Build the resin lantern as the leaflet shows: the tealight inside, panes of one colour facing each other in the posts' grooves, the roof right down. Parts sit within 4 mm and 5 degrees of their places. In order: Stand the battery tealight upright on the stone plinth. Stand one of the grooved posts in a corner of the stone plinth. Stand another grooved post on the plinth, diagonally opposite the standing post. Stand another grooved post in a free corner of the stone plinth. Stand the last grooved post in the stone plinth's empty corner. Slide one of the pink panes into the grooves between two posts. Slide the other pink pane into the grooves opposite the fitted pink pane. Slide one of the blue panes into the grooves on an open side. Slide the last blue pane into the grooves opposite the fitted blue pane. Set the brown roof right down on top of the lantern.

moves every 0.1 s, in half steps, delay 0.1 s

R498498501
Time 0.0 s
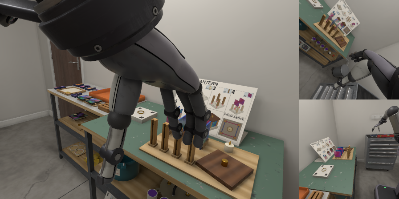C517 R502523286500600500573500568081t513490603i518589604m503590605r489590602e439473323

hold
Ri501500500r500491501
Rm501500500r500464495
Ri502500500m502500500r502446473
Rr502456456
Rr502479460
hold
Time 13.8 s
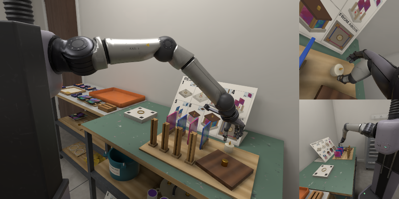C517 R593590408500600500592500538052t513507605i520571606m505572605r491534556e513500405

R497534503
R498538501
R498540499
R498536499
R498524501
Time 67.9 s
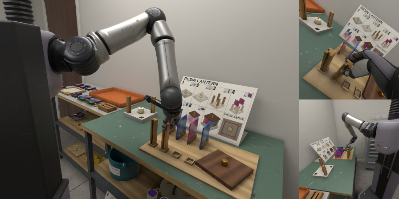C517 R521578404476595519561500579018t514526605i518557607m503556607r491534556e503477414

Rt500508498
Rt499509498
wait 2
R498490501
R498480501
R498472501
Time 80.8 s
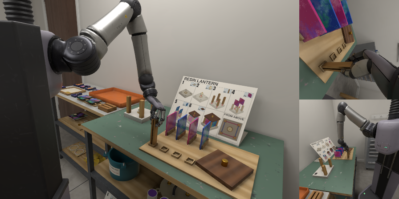C517 R509578414479594473579500439018t514526605i518558606m503556607r491534556e479465431

Rt500511497
hold
Ri500495500
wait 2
R498490499
R498480499
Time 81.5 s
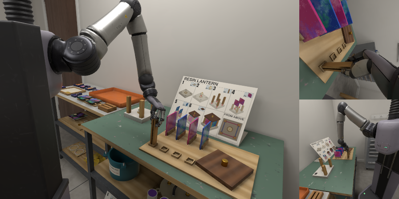C517 R509578414479594473579500439017t513528605i518558607m503557607r491534556e479464431

R498472499
R498472499e489480487
R498478499
hold
R498496499
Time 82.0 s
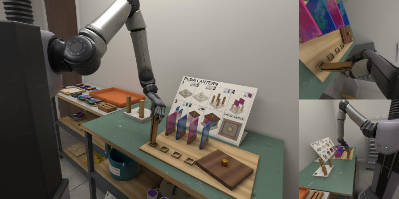C517 R509573414479594473579500439017t514528605i518558607m503557607r491534556e477461428

hold
hold
hold
R494482507500496500500
R487464517500490500500
R468456541501478498500
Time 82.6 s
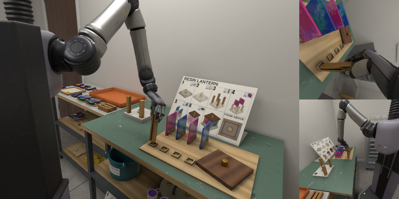C517 R508570416480594472581500441017t514528605i518558608m503557607r491534556e476459427

R448458564501468498500
R430468592499454498500
R416474611499444498500e424486518
R412480625499436498500e423492522
R412480633501434498500e427496521
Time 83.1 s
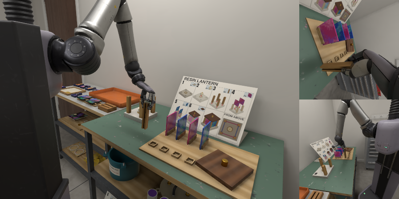C517 R495564435492594467596498471017t514528605i518558608m503557607r491534556e461454429

R420480639502432499500e441502518
R432480643502430501500e451506517
R446480645502430501500
R459480649502430499500
R473480650502430499500
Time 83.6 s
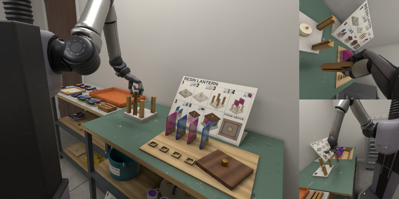C517 R482560469512594469596497528017t514528605i518558608m503557607r491534556e451455433

R487478654502430499500e499524525
R503480655502430499500
R513482656504432499500
R521496650504434499500
R525514638504440499500
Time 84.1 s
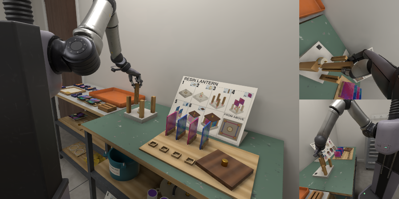C517 R484557500525595478573496568017t514528605i518558608m503557607r491534556e455462439

R523538609503452497500e522564546
R518556576502466499500e508564544
R511558543502480499500e498554535
R505552520
R503538505
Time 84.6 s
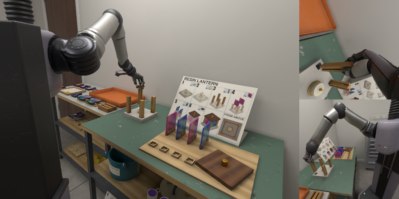C517 R487567517530594486555495584017t514528605i518558608m503557607r491534556e458475448

R502528499502498501500
R501516498
hold
hold
hold
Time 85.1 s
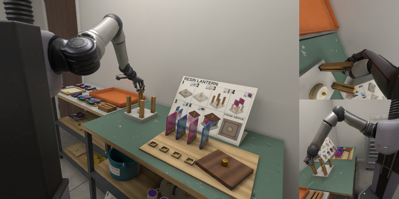C517 R488571517530595487554495584017t514528605i518558608m503557607r491534556e457477449

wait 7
R499496496
hold
hold
hold
hold
R497502497501500498500
R495506494503498497500
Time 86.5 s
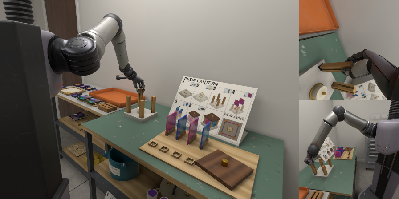C517 R488571517530595487554495584017t514528605i518558608m503557607r491534556e457477449

R495508494
R497508497
R499510498
R499510498
hold
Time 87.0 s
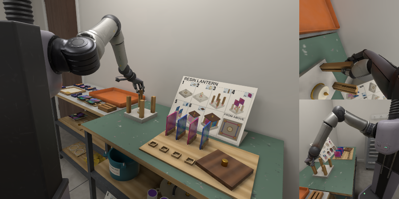C517 R487574516531594488553493584017t514528605i518558608m503557607r491534556e456479450

hold
hold
R499508498
R499516498
R498520499
R498518499
